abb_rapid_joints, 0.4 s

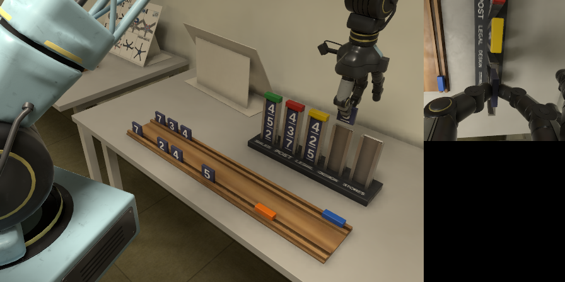R joints 30 42 4 88 -2 44 -8, 754 -353 241, 11 -3 -99, 94 -31 11, 2, tips 0 -14 175, 30 99 175, 0 12 177, -30 95 176. Torso joints 546. Camera -118 -383 678, 74 36 -56, 43 -90 0
MoveAbsJ [30.1,42.1,3.9,87.6,-1.7,44.1,-7.7], vmax, fine, tool0;
g_MoveTo 2.2;
Set_thumb [0.0,-13.7,174.7];
Set_index [30.3,98.6,174.9];
Set_middle [0.0,11.8,176.9];
Set_ring [-30.3,94.8,176.1];
Set_torso [545.8];

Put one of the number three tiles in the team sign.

MoveAbsJ [30.0,42.4,3.9,86.9,-1.7,44.1,-7.7], vmax, fine, tool0;
g_MoveTo 0.0;
Set_thumb [0.0,7.7,163.7];
Set_index [30.3,96.4,176.0];
Set_middle [0.0,-21.0,157.9];
Set_ring [-30.3,94.6,176.2];
